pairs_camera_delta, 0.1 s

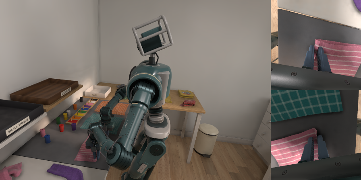R -215 340 1104, -8 94 34, 99 12 -10, 11. L -235 406 924, -6 93 36, -99 -10 10, 10. Base. Camera 732, 6 -93 -35

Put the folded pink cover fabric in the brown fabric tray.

R: position x=-4 y=+1 z=+1 rotation rx=+0.2 ry=+0.1 rz=-0.4 grip=-4 | L: position x=-5 y=+1 z=+0 rotation rx=+0.1 ry=-0.2 rz=+0.1 grip=-3 | base forward=+0 left=+0 turn_left=+0.0
